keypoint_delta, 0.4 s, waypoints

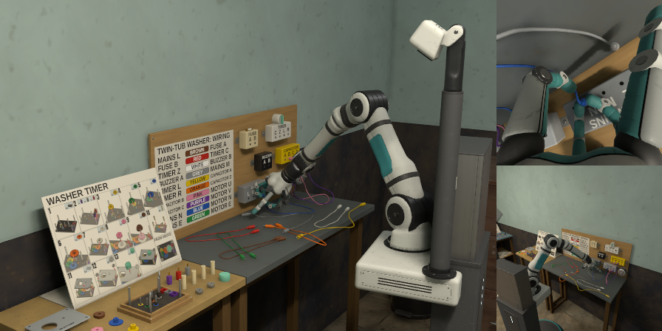R 58 668 2323, -59 70 41, -57 -72 40, 22, tips 0 -21 134, 113 -37 129, 11 14 132, -11 15 132, -109 -35 133. Base. Camera 721, 0 22 97, 100 0 0

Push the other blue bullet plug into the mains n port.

R502503499519524487480475514t500492499i500500500m489527498r511529498l496499496 B500500500
